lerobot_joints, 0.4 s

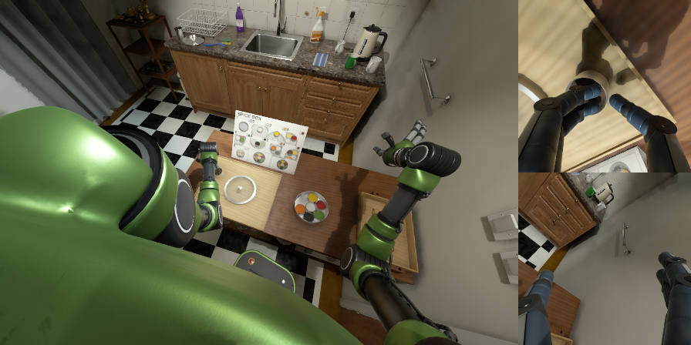R joints 0 23 115 16 -100 25, 718 -195 1251, 96 -3 -29, 24 -45 86, 126, tips 0 -75 146, 12 74 147, -12 74 147. L joints 39 10 79 -10 -57 -163, 460 537 847, -6 -8 -99, 60 79 -11, 11, tips 0 15 145, 12 -13 146, -12 -13 146. Torso joints 738. Base. Camera 93 34 1729, 45 25 -86, 49 -87 0
{"right_j1.pos": 0.0, "right_j2.pos": 22.8, "right_j3.pos": 114.9, "right_j4.pos": 15.8, "right_j5.pos": -100.4, "right_j6.pos": 25.3, "right_grip.pos": 100, "right_thumb_x.pos": 0.0, "right_thumb_y.pos": -74.9, "right_thumb_z.pos": 145.6, "right_index_x.pos": 11.5, "right_index_y.pos": 73.7, "right_index_z.pos": 146.7, "right_middle_x.pos": -11.5, "right_middle_y.pos": 73.7, "right_middle_z.pos": 146.7, "left_j1.pos": 38.5, "left_j2.pos": 10.4, "left_j3.pos": 79.2, "left_j4.pos": -9.5, "left_j5.pos": -56.7, "left_j6.pos": -162.5, "left_grip.pos": 9, "left_thumb_x.pos": 0.0, "left_thumb_y.pos": 14.8, "left_thumb_z.pos": 145.2, "left_index_x.pos": 11.5, "left_index_y.pos": -13.1, "left_index_z.pos": 145.7, "left_middle_x.pos": -11.5, "left_middle_y.pos": -13.4, "left_middle_z.pos": 145.7, "t1.pos": 738.4, "forward.pos": 0.0, "left.pos": 0.0, "turn_left.pos": 0.0}

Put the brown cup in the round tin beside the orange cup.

{"right_j1.pos": -0.1, "right_j2.pos": 22.9, "right_j3.pos": 114.8, "right_j4.pos": 15.7, "right_j5.pos": -100.4, "right_j6.pos": 25.3, "right_grip.pos": 100, "right_thumb_x.pos": 0.0, "right_thumb_y.pos": -74.8, "right_thumb_z.pos": 145.6, "right_index_x.pos": 11.5, "right_index_y.pos": 73.6, "right_index_z.pos": 146.8, "right_middle_x.pos": -11.5, "right_middle_y.pos": 73.6, "right_middle_z.pos": 146.8, "left_j1.pos": 38.5, "left_j2.pos": 10.3, "left_j3.pos": 78.8, "left_j4.pos": -9.6, "left_j5.pos": -56.3, "left_j6.pos": -162.4, "left_grip.pos": 2, "left_thumb_x.pos": 0.0, "left_thumb_y.pos": 10.8, "left_thumb_z.pos": 145.2, "left_index_x.pos": 11.5, "left_index_y.pos": -8.9, "left_index_z.pos": 146.0, "left_middle_x.pos": -11.5, "left_middle_y.pos": -10.4, "left_middle_z.pos": 146.7, "t1.pos": 738.1, "forward.pos": 0.1, "left.pos": 0.0, "turn_left.pos": 0.0}
